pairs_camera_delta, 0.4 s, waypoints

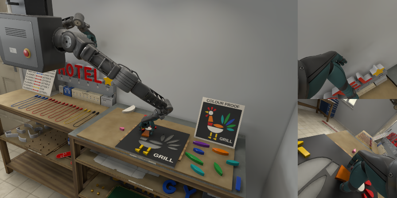R -16 214 1293, -7 92 38, -97 -16 20, 37, tips 14 11 125, 14 83 126, 7 44 66, -10 42 58. L -458 -418 1582, -7 92 38, -41 33 -85, 96, tips 15 12 123, 21 -106 124, 4 -106 125, -13 -107 122. Base. Camera 737, 7 -92 -38

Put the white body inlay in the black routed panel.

R: position x=-3 y=-24 z=+4 rotation rx=-0.1 ry=+0.5 rz=+0.1 grip=+13 thumb thumb_x=+1 thumb_y=-8 thumb_z=+0 index index_x=+1 index_y=+8 index_z=+0 middle middle_x=+0 middle_y=+0 middle_z=+7 ring ring_x=+0 ring_y=-1 ring_z=+7 | L: position x=+0 y=+0 z=+0 | base forward=+0 left=+0 turn_left=+0.0
